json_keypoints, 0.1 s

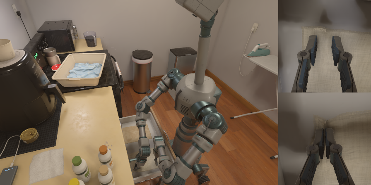R 447 104 19, 29 0 -96, 6 -100 1, 2. L 269 114 31, 0 26 -97, 100 5 2, 25. Base. Camera 568 614 1170, -21 -75 -62, -97 26 1
{"right": {"points": [412.5, 103.6, 133.8, 446.1, 114.7, 18.6, 447.3, 92.9, 18.9]}, "left": {"points": [268.5, 83.0, 147.2, 290.9, 115.6, 31.7, 246.4, 113.3, 31.0]}, "base": [0.0, 0.0, 0.000]}

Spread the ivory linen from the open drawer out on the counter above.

{"right": {"points": [419.2, 102.6, 125.9, 462.1, 113.3, 13.9, 463.2, 93.4, 14.2]}, "left": {"points": [269.2, 83.5, 150.8, 296.0, 116.2, 35.4, 242.6, 113.4, 34.6]}, "base": [0.2, -0.1, 0.000]}
